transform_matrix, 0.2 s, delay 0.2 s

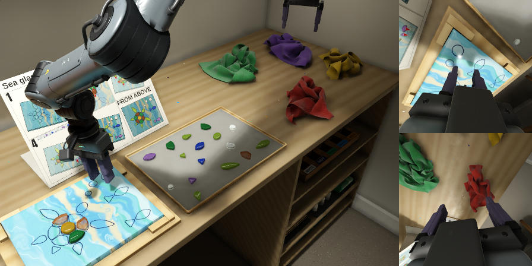R 130 -320 255, 0 0 -100, -94 -34 0, 94. L 271 459 75, -13 -3 -99, -96 -26 13, 36. Base. Camera -329 829 708, 49 -63 -61, -79 -61 -1
right matrix: 0.343 -0.939 0.000 0.130 -0.939 -0.343 -0.001 -0.320 0.001 0.000 -1.000 0.255; gripper: 0.094
left matrix: 0.258 -0.957 -0.130 0.271 -0.966 -0.255 -0.034 0.459 -0.001 0.134 -0.991 0.075; gripper: 0.036
base: 0.000 0.000 0.000

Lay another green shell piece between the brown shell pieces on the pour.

left matrix: 0.480 -0.874 -0.079 0.269 -0.877 -0.478 -0.044 0.370 0.001 0.091 -0.996 0.076
